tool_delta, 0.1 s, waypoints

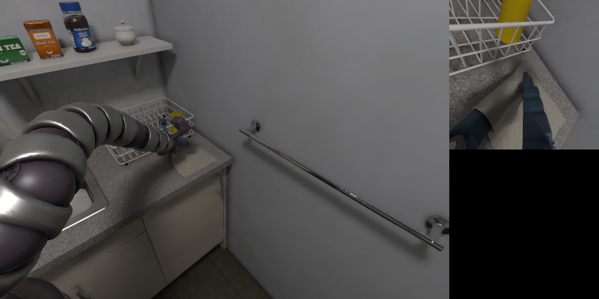R -191 644 869, 20 62 76, 84 -50 19, 2. Camera 1594, 0 61 79, 100 0 0

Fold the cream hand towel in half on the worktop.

R499498502510501500498
